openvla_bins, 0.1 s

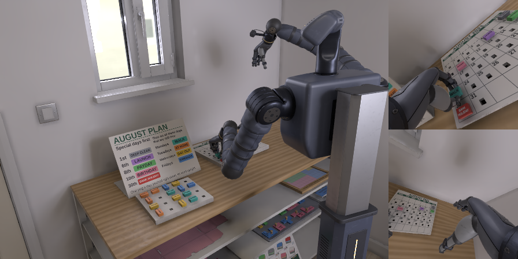R 347 -340 1549, 6 94 34, -29 -31 91, 96, tips 15 -12 123, 21 106 124, 4 106 125, -13 107 122, -28 104 102. L 138 133 1634, 2 92 39, 57 31 -76, 17, tips 15 -30 124, 23 -62 125, 7 -63 125, -10 -43 56, -22 -42 51. Base. Camera 745, -6 -94 -34

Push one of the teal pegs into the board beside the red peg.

128 128 128 128 128 128 255 128 128 128 128 128 128 128 128 128 128 128 128 128 128 128 128 129 128 128 128 128 6 128 128 128 128 128 128 128 128 128 128 128 128 128 128 128 128 128 128
